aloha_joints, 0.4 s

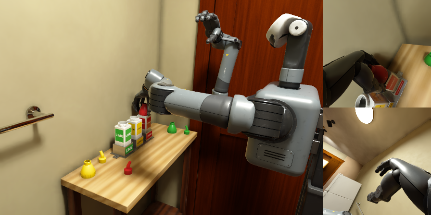R joints 55 13 18 133 92 -72 16, 367 -39 573, -4 95 -32, 12 32 94, 68, tips 17 4 124, 27 89 125, 6 89 125, -16 89 121. L joints 89 27 -77 74 66 -61 50, 696 -87 161, 0 0 -100, -93 37 0, 59, tips 17 -9 124, 27 -84 125, 6 -85 125, -15 -78 121. Torso joints 614. Base. Camera 18 837 521, 51 -82 -28, -84 -54 4
[1.555, 0.477, -1.344, 1.294, 1.146, -1.058, 0.878, 0.61, 0.017, -0.009, 0.124, 0.027, -0.084, 0.125, 0.006, -0.085, 0.125, -0.015, -0.078, 0.121, 0.956, 0.228, 0.322, 2.324, 1.612, -1.251, 0.283, 0.71, 0.017, 0.004, 0.124, 0.027, 0.089, 0.125, 0.006, 0.089, 0.125, -0.016, 0.089, 0.121, 0.614, 0.000, 0.000, 0.000]

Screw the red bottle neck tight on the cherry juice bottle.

[1.640, 0.260, -1.411, 1.088, 1.038, -1.437, 1.564, 0.62, 0.017, -0.009, 0.124, 0.027, -0.083, 0.125, 0.006, -0.084, 0.125, -0.016, -0.083, 0.121, 0.958, 0.229, 0.323, 2.322, 1.613, -1.252, 0.284, 0.72, 0.017, 0.004, 0.124, 0.028, 0.088, 0.125, 0.006, 0.089, 0.125, -0.017, 0.089, 0.121, 0.613, 0.000, 0.000, 0.000]
